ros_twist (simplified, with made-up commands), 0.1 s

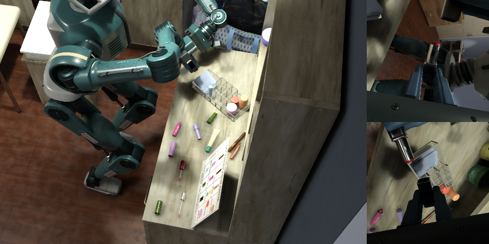R 386 35 149, 48 3 -88, 67 62 40, 19. L 322 112 106, -61 -71 -37, -48 -4 87, 18. Base. Camera 556 -1139 1722, -9 51 -86, 98 18 1

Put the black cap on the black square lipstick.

right_twist: {linear: {x: -0.023, y: 0.041, z: -0.009}, angular: {x: -0.14, y: 0.00, z: 0.30}}
right_gripper: {position: 0.000}
left_twist: {linear: {x: 0.000, y: 0.000, z: 0.000}, angular: {x: 0.00, y: 0.00, z: 0.00}}
left_gripper: {position: 0.000}
cmd_vel: {linear: {x: 0.000, y: 0.000}, angular: {z: 0.00}}
